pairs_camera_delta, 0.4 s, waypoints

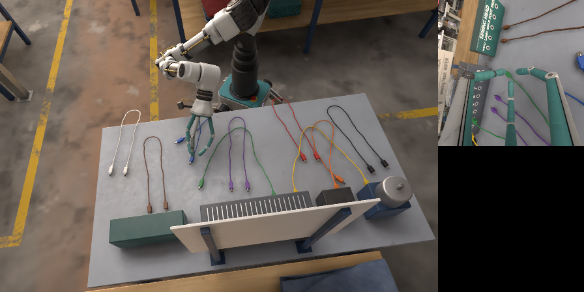R -92 25 1075, -18 95 24, 24 -19 95, 27, tips 0 -20 199, 17 10 199, -17 10 199. Base. Camera 1039, -6 -49 -87

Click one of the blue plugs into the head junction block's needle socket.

position x=-14 y=-11 z=+63 rotation rx=+3.3 ry=+0.5 rz=-1.6 grip=-1 thumb thumb_x=+0 thumb_y=+0 thumb_z=+0 index index_x=+0 index_y=+0 index_z=+0 middle middle_x=+0 middle_y=+0 middle_z=+0
